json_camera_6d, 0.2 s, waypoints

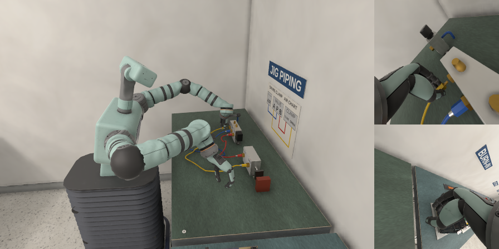R 131 206 849, 5 90 44, 75 26 -61, 25, tips 13 20 105, 17 58 105, 3 58 105. L 246 19 1575, 5 90 44, 12 43 -89, 9, tips 12 -27 104, 16 -48 106, 3 -50 104. Base. Camera 781, -5 -90 -44
{"right": {"position": [0.131, 0.206, 0.849], "rotation": [0.663, -0.360, 0.657, 0.748, 0.263, -0.610], "gripper": 0.025, "thumb": [0.013, 0.020, 0.105], "index": [0.017, 0.058, 0.105], "middle": [0.003, 0.058, 0.105]}, "left": {"position": [0.246, 0.019, 1.575], "rotation": [0.991, -0.097, 0.092, 0.125, 0.430, -0.894], "gripper": 0.009, "thumb": [0.012, -0.027, 0.104], "index": [0.016, -0.048, 0.106], "middle": [0.003, -0.050, 0.104]}, "base": [0.000, 0.000, 0.000]}

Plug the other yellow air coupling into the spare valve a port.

{"right": {"position": [0.131, 0.207, 0.849], "rotation": [0.662, -0.359, 0.657, 0.748, 0.263, -0.610], "gripper": 0.024, "thumb": [0.012, 0.021, 0.104], "index": [0.018, 0.058, 0.105], "middle": [0.004, 0.058, 0.106]}, "left": {"position": [0.251, 0.018, 1.574], "rotation": [0.991, -0.097, 0.091, 0.124, 0.430, -0.894], "gripper": 0.000, "thumb": [0.014, -0.046, 0.097], "index": [0.017, -0.034, 0.101], "middle": [0.003, -0.046, 0.103]}, "base": [0.000, 0.000, 0.000]}
